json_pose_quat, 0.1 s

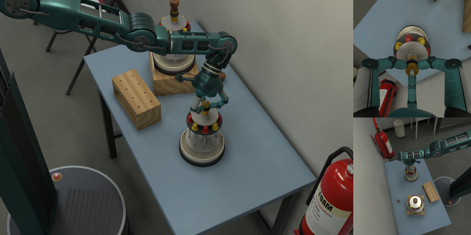R 577 44 243, 0 0 -100, 61 79 0, 26, tips 0 -22 135, 18 11 135, -18 11 136. Base. Camera 505 -996 1503, -1 62 -79, 100 4 1
{"arm": {"position": [0.577, 0.044, 0.243], "rotation": [0.000, -0.325, -0.946, 0.002], "gripper": 0.026, "thumb": [0.000, -0.022, 0.135], "index": [0.018, 0.011, 0.135], "middle": [-0.018, 0.011, 0.136]}, "base": [0.000, 0.000, 0.000]}

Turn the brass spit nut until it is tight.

{"arm": {"rotation": [0.002, -0.321, -0.947, -0.002], "gripper": 0.030, "thumb": [0.000, -0.024, 0.135], "index": [0.019, 0.011, 0.135], "middle": [-0.020, 0.011, 0.135]}}
